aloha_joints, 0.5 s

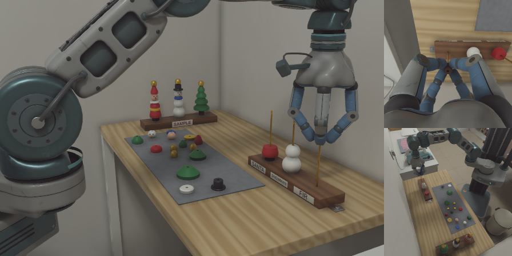R joints 83 -42 44 56 0 81 -47, 453 -492 133, 0 0 -100, 100 10 0, 15, tips 0 -17 157, 17 0 157, 0 17 157, -17 0 157. Torso joints 508. Camera -289 -586 370, 85 43 -30, 44 -90 -2
[1.453, -0.734, 0.760, 0.970, -0.001, 1.405, -0.818, 0.09, 0.000, -0.017, 0.157, 0.017, 0.000, 0.157, 0.000, 0.017, 0.157, -0.017, 0.000, 0.157, 0.508]

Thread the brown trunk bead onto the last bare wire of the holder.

[1.490, -0.781, 0.837, 1.086, 0.000, 1.216, -0.809, 0.00, 0.000, -0.013, 0.155, 0.011, 0.000, 0.155, 0.001, 0.011, 0.154, -0.009, 0.000, 0.154, 0.508]
